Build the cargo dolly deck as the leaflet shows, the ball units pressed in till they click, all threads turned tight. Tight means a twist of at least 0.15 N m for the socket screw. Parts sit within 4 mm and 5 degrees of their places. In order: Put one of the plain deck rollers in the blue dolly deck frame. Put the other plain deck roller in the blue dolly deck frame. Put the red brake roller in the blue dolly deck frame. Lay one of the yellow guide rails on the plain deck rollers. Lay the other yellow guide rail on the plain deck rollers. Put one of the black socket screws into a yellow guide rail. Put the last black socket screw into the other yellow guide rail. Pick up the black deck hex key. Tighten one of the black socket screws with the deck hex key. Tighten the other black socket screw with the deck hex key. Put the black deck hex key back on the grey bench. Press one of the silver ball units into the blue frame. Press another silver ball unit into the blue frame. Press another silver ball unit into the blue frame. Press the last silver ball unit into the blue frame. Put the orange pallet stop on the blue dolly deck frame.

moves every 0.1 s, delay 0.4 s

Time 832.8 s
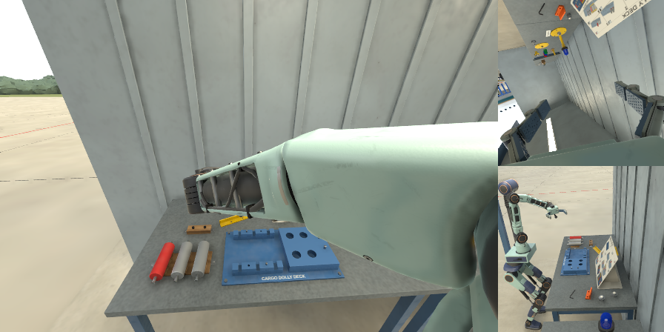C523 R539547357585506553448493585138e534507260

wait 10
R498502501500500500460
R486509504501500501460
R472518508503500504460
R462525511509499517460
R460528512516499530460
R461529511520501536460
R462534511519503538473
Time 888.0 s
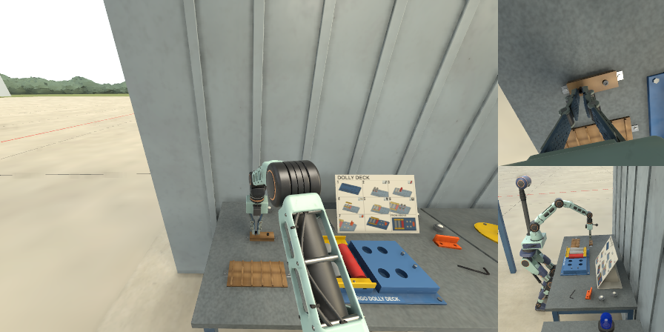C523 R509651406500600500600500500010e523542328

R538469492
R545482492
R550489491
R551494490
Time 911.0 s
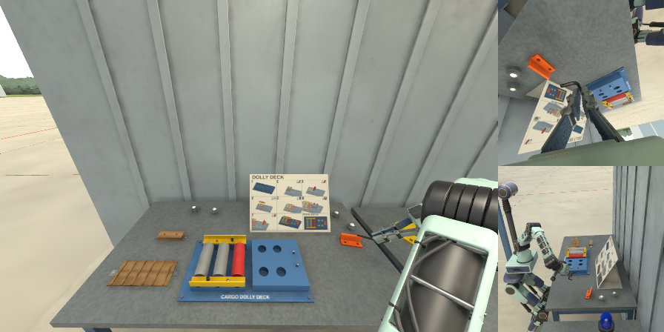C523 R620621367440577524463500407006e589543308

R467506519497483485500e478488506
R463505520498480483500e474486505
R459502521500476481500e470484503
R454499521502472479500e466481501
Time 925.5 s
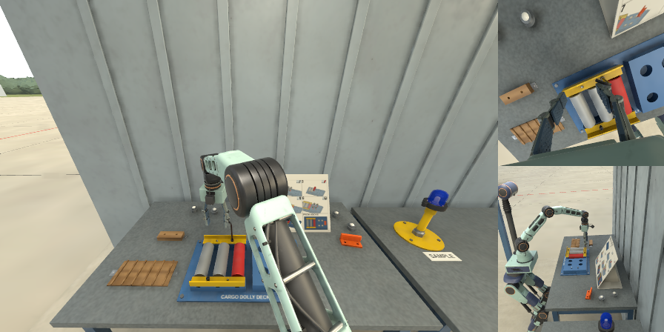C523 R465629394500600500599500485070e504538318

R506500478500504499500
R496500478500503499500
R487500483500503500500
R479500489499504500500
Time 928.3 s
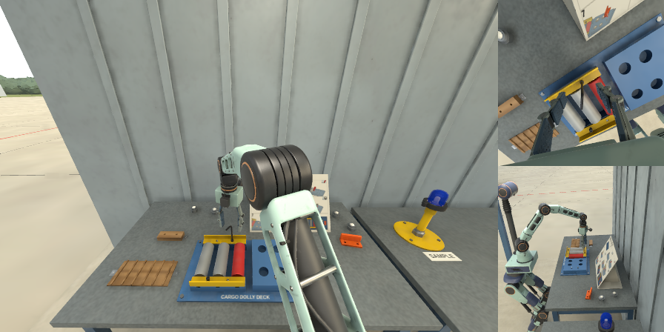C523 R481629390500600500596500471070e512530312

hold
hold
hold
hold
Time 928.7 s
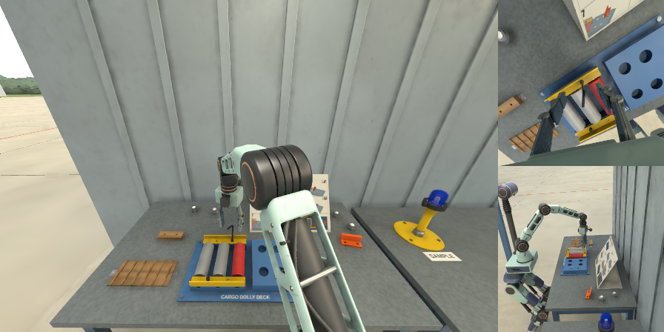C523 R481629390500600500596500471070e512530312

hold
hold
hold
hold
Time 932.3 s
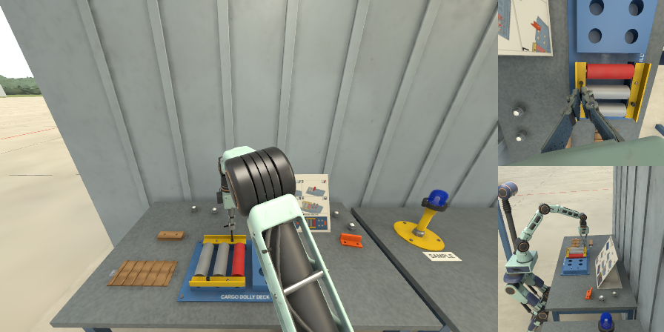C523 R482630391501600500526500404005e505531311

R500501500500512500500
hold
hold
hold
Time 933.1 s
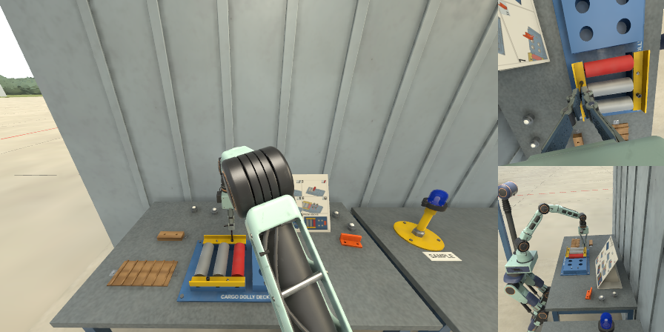C523 R482630391500600501511501401005e504531310

R500478500500498500500
R499475498500493500500
R496478490500477500500
R492485481500461500500
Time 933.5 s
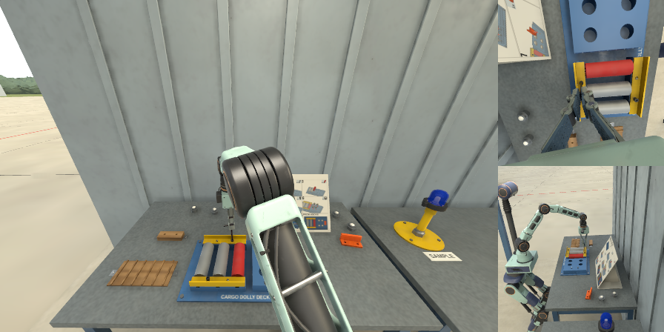C523 R482629390501600500520500402005e505531310

R490494474500453500500
R489501471500451500500
R488503470499451500500
R488502471499452500500
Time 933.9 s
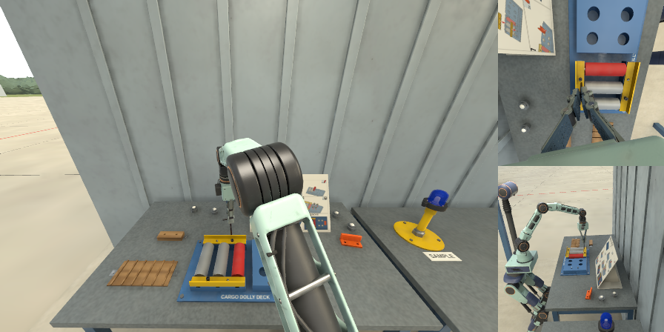C523 R481619389501600500536500407005e507527307

R488501470500451500500
R488500470500451500500
R488501470499452500500
R488504471499452500500
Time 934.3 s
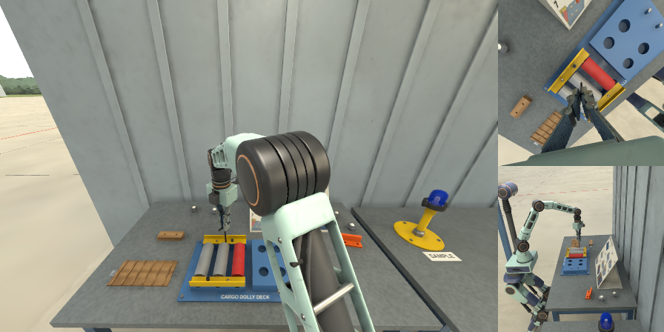C523 R476618376500600500589500454005e512521300

R489506472500452500500
R489507472500454500500
R489508474500463500500
R490508477500474500500
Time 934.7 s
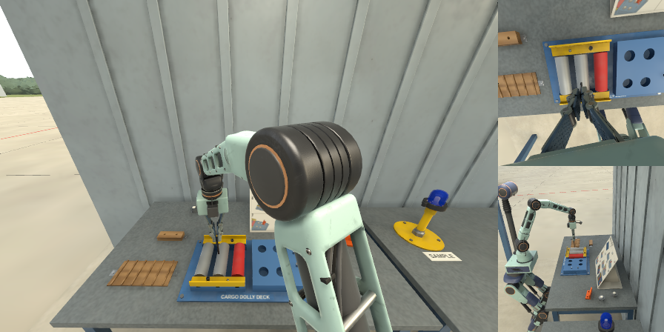C523 R471619363500600500596500528005e516517293

R494505486499486500500
hold
hold
hold
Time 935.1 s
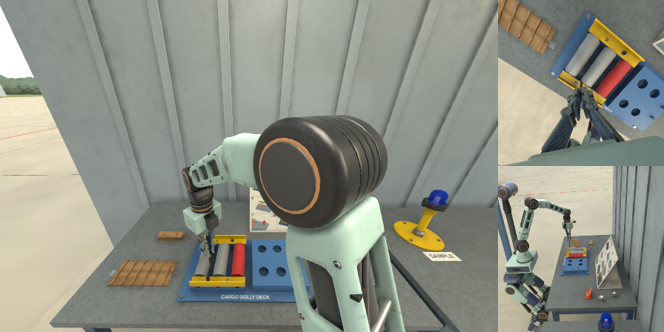C523 R466622351500600500558500581005e518515289

R500504501502502502500
R500509501503503504500
R501508500
R500504500
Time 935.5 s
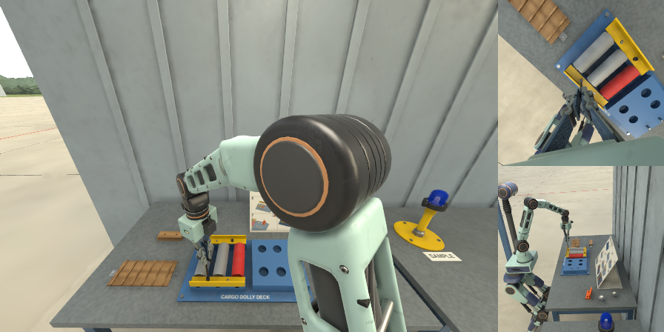C523 R465623347500600500548500588005e518514288

hold
R500501500
R500501500500500501500
hold
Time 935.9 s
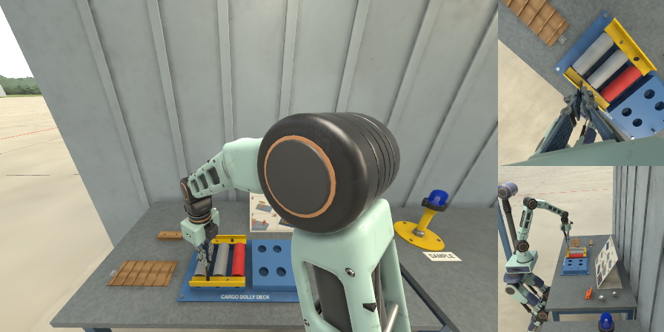C523 R465626347497600502550500587005e519514287

hold
hold
R500501500
R500502500
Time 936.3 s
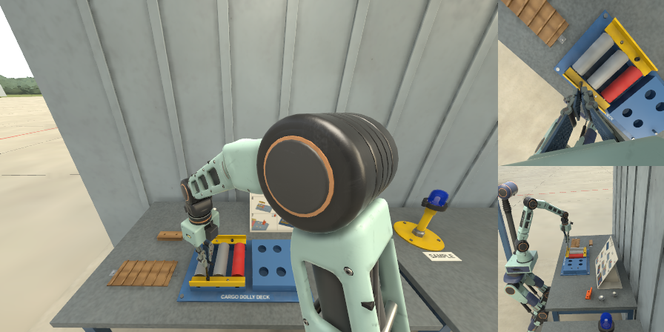C523 R465626348496600502550500587005e519514288

R500502500
R500502500
R500502500
R500503500
R500503500
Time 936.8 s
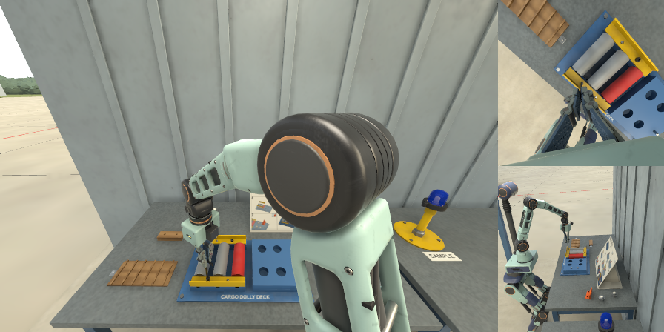C523 R465627348496600502550500587005e519514288

R500504500
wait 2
R500499500
R500494499
R500494499
R500497500
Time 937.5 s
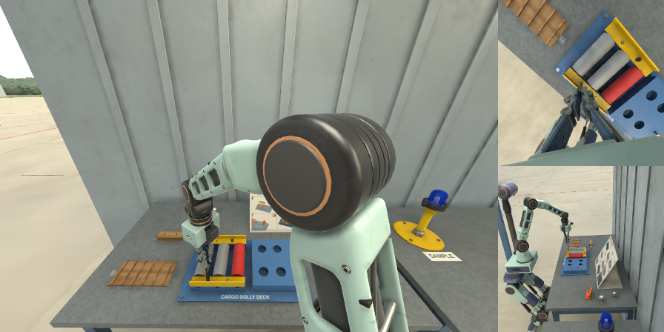C523 R464627348496600502550500587005e518514288

hold
hold
R500501501498500497500
R499503501497501495500
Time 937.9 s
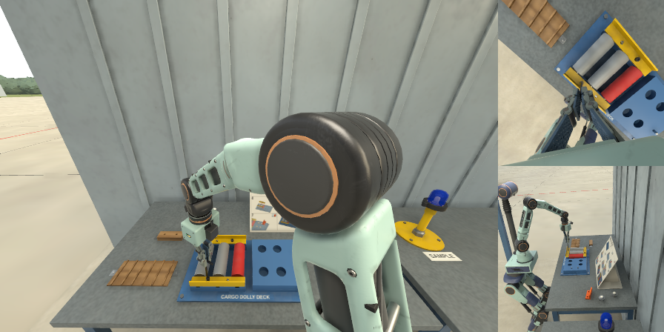C523 R465626347496600502550500587005e519514287

R499503501497501496500
R500501500499500499500
R500501500
hold
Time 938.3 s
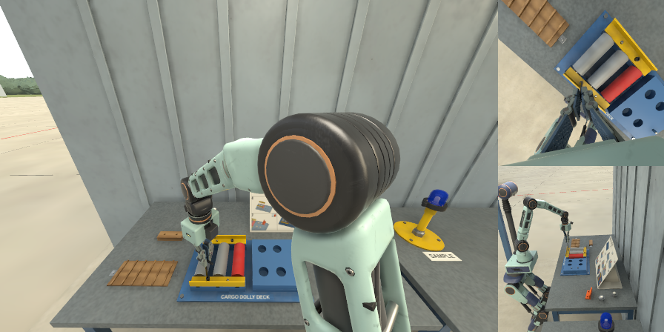C523 R465626348497600501550500587005e518514288

hold
hold
hold
R500500499
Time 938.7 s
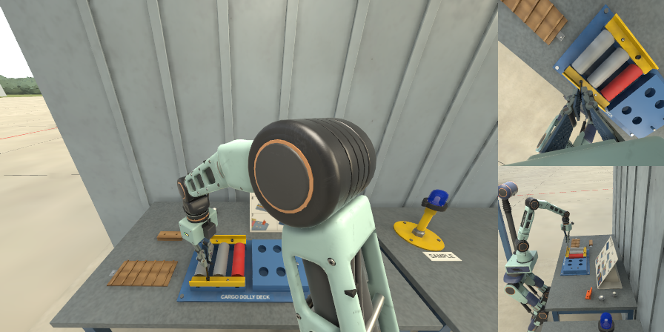C523 R464627348501600499551501586005e516516290

R500501499
R500502500
R500502500
R500502500
R500503500
R501503500
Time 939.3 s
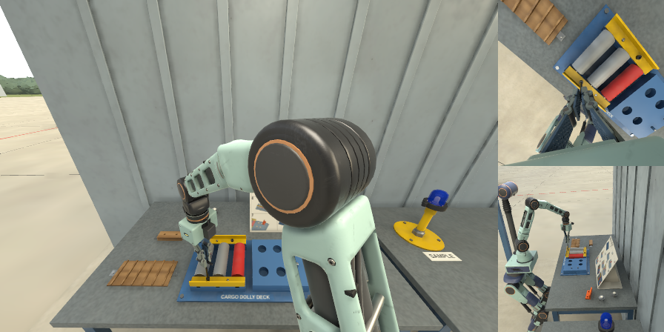C523 R464627348501600499550501586005e516516290

R501502500
hold
hold
hold
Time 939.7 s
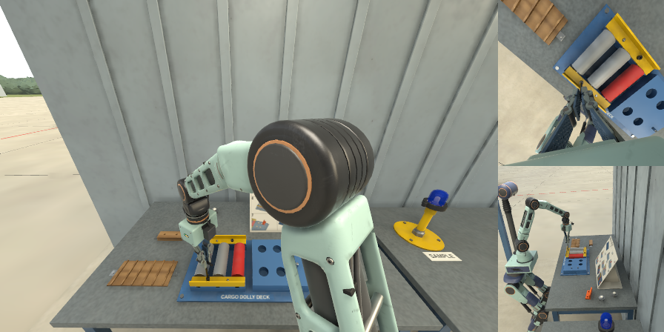C523 R464628348500600499550501586005e516516291

R500500500500500499540
R500500500500500499540
R500500500500500500540
R500500500500500500540
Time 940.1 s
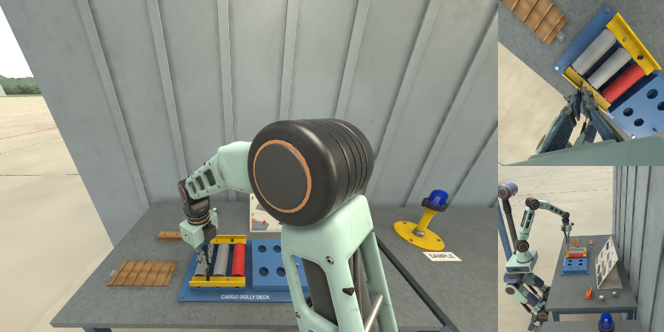C523 R464628348500600499550501586005e516516291

R500500500500500500539
hold
hold
hold
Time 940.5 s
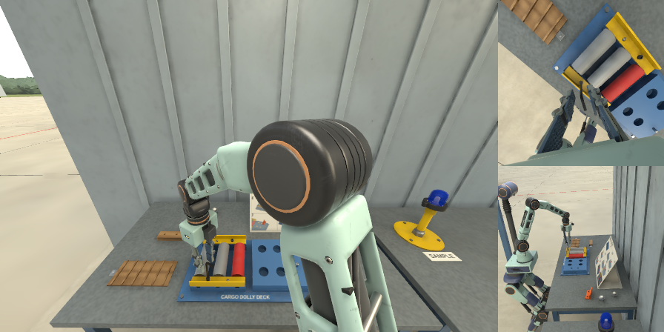C523 R465629348501600499551501586038e516516291

R503500492500499500500
R508500477500498500500
R506499468500497500500
R497500469500496500500
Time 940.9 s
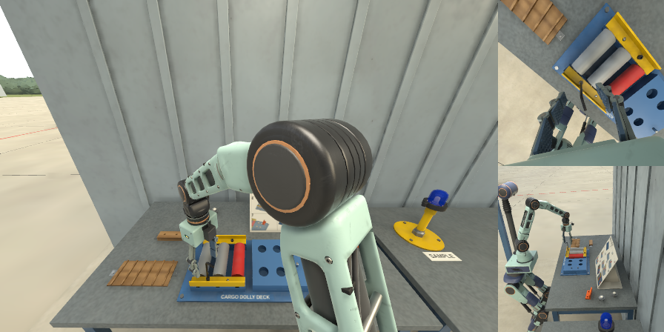C523 R464629348501600499551501586070e516516291

R487501476500496500500
R481500484499497500500
R478500494499497500500
R477500504500497500500
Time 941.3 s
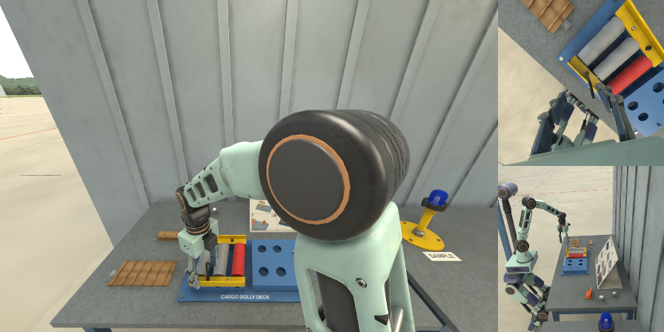C523 R466628338500600499547500588070e519513285

R482501513500496500500
R490500521500496500500
R501500523500497500500
R511500521500497501500
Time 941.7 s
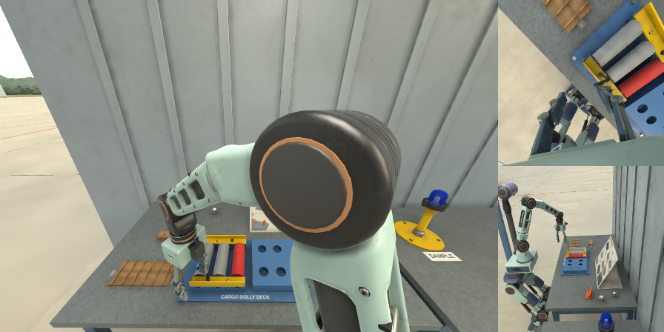C523 R458629332501600499543501590070e517513284

R518500515500496501500
R524501507500496500500
R524501495500497500500
R520500485501497500500
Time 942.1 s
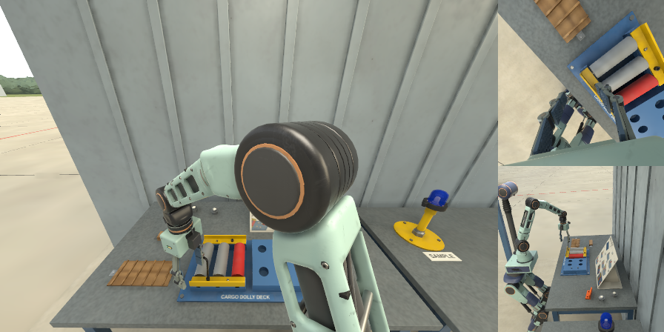C523 R456629341501600499538501592070e513516290

R513499479500497499500
R503500476500497499500
R492501479500496500500
R483500484500496500500
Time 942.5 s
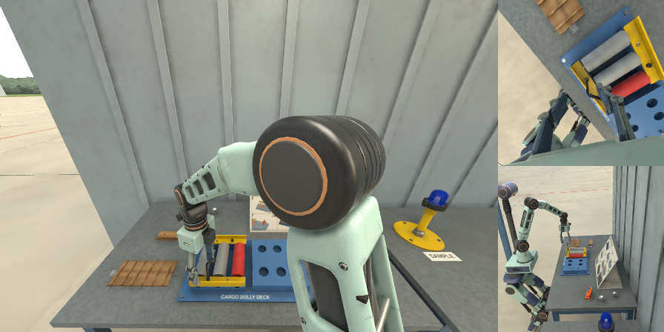C523 R465629342500600498533501594070e518515289

R479500493499497500500
R478500503499497500500
R482500513500496500500
R489500520500496500500
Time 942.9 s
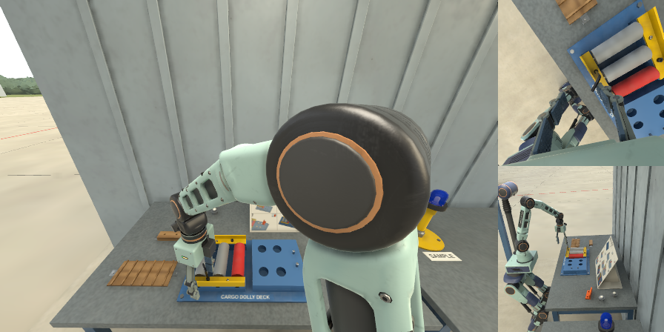C523 R465629333501600499528501596070e520512283

R499501523500497500500
R510501522500497500500
R519500515500497500500
R524500507501497501500
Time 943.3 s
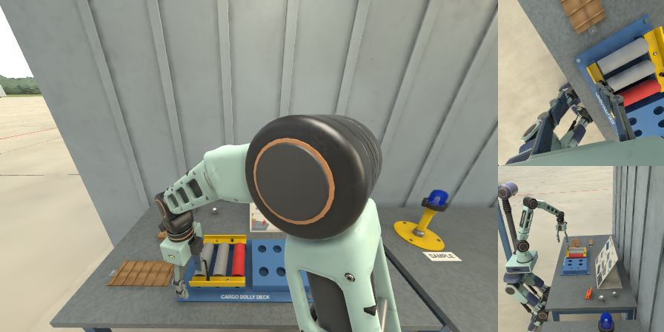C523 R457629335501600499523501597070e516514287

R524500497501496501500
R521500486500496500500
R512500480500497499500
R503500477500497499500
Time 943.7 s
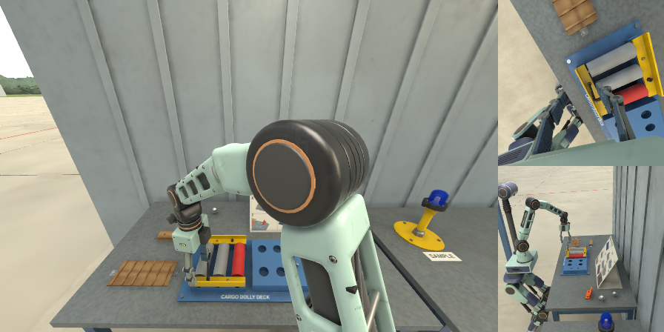C523 R462629343501600498518501598070e516516291

R493500478500497499500
R485500483500497500500
R479500492499496500500
R477500503499496500500
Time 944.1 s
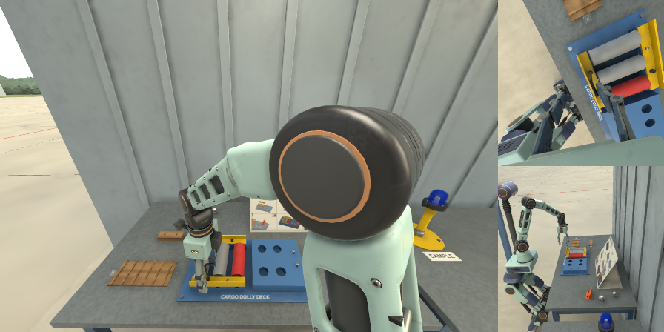C523 R469629337501600499513501599070e521513285

R481501513500497500500
R489500520500497500500e489507513
R499500523500497500500
R509500522500496501500
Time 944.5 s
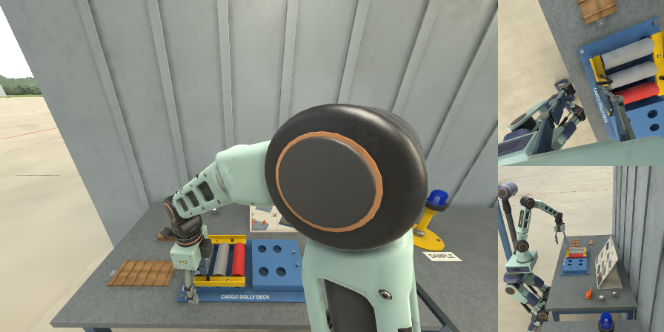C523 R462629331501600499507501600070e520512283

R519500516500496501500
R524500508500497500500
R524500497501497500500
R522500488501497500500
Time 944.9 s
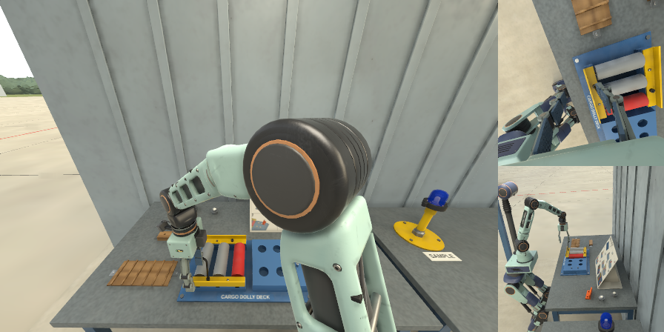C523 R459629340502600499502501600070e516515289

R514500480500497500500
R503500477500497499500
R493500478500496499500
R485500482499496499500
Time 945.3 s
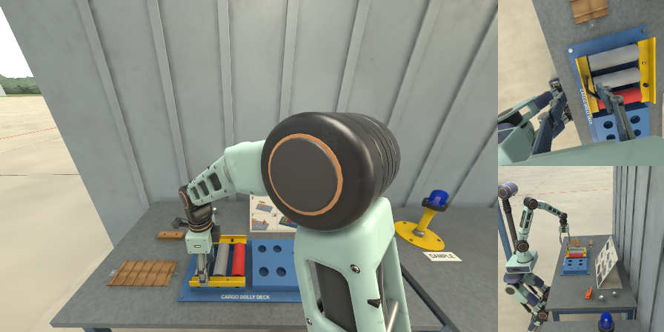C523 R469629341501600499497501600070e520514288

R480500493499497500500
R477501503500497500500
R481501512500496500500
R488500520500496500500
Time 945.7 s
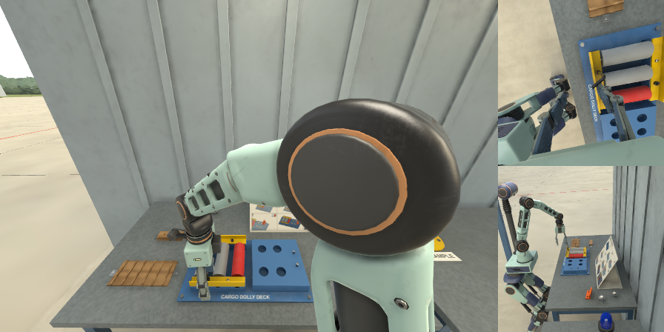C523 R469629332501600499492501600070e522512282

R499500524500497501500
R509500523500497501500
R517500517500497500500
R523500509500497500500
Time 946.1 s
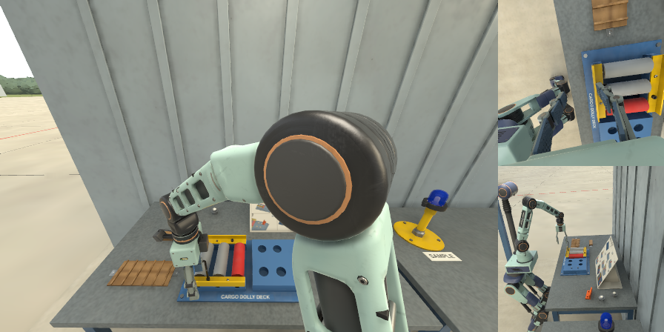C523 R461630334502600499486501599070e518514286

R524500498501496500500
R522500488501496500500
R515500486
R507500492
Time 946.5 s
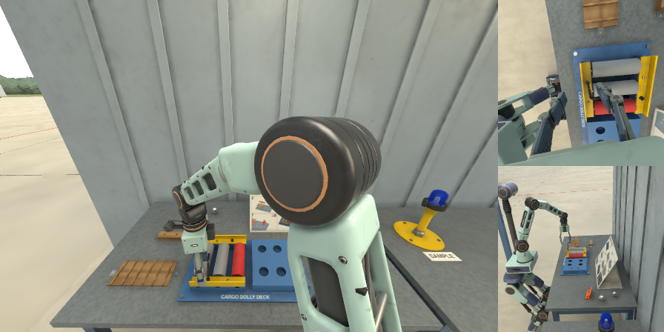C523 R465630343502600499482502598070e518515290

R492500507
R475500524
R473501527
R486501514
